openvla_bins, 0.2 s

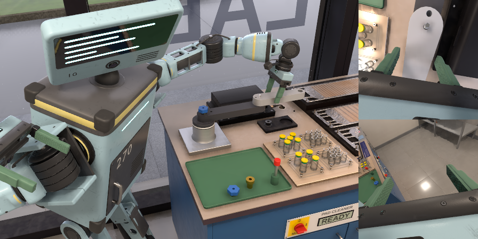R -253 87 668, 90 44 1, -23 49 -84, 110. L 389 -98 1454, -21 86 46, -23 -50 84, 72. Base. Camera 860, -5 -85 -52

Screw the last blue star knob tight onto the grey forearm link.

128 128 128 128 128 128 255 129 115 121 128 128 128 168 128 128 128
